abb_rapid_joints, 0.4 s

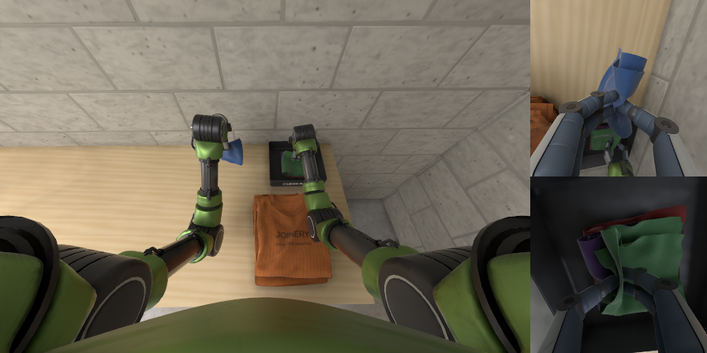R joints -8 25 84 -8 -70 -169, 678 -155 49, 0 0 -100, -100 6 0, 0, tips 0 -8 143, 12 9 145, -12 9 145. L joints -10 19 123 -10 -88 -171, 600 160 227, 26 0 -97, 96 7 26, 0, tips 0 6 143, 12 -9 145, -12 -9 145. Torso joints 580. Base. Head 0 58. Camera 104 0 771, 53 0 -85, 0 -100 0
T_ROB_R: MoveAbsJ [-7.7,25.1,83.8,-7.6,-69.6,-169.1], vmax, fine, tool0;
T_ROB_R: g_MoveTo 0.0;
T_ROB_R: Set_thumb [0.0,-8.2,142.9];
T_ROB_R: Set_index [11.5,8.9,145.3];
T_ROB_R: Set_middle [-11.5,8.9,145.2];
T_ROB_L: MoveAbsJ [-9.6,18.7,123.3,-10.3,-87.7,-171.0], vmax, fine, tool0;
T_ROB_L: g_MoveTo 0.0;
T_ROB_L: Set_thumb [0.0,5.9,142.7];
T_ROB_L: Set_index [11.5,-8.6,145.1];
T_ROB_L: Set_middle [-11.5,-8.6,145.4];
Set_torso [580.1];
Set_base [0.0,0.0,0.0];
Set_head [0.0,58.0];

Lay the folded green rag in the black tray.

T_ROB_R: MoveAbsJ [-7.7,25.4,83.4,-7.6,-69.4,-169.1], vmax, fine, tool0;
T_ROB_R: Set_thumb [0.0,-8.3,143.2];
T_ROB_R: Set_index [11.5,8.5,144.9];
T_ROB_R: Set_middle [-11.5,9.1,144.8];
T_ROB_L: Set_thumb [0.0,-6.8,136.6];
T_ROB_L: Set_index [11.5,2.1,140.4];
T_ROB_L: Set_middle [-11.5,3.3,140.2];
Set_base [-0.1,0.2,0.0];
